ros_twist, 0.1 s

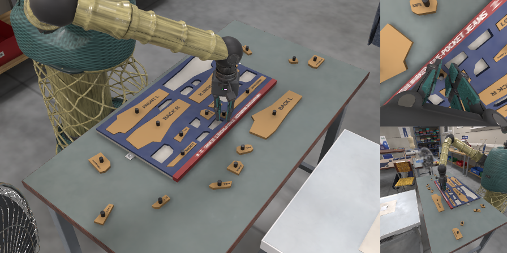R 719 -141 37, 0 0 -100, -89 -45 0, 20. Base. Camera 1214 -1047 996, -40 58 -71, 83 56 -1

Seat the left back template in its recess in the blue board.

twist: {linear: {x: 0.035, y: 0.035, z: 0.044}, angular: {x: 0.00, y: 0.00, z: 0.00}}
gripper: {position: 0.032}
cmd_vel: {linear: {x: 0.000, y: 0.000}, angular: {z: 0.00}}
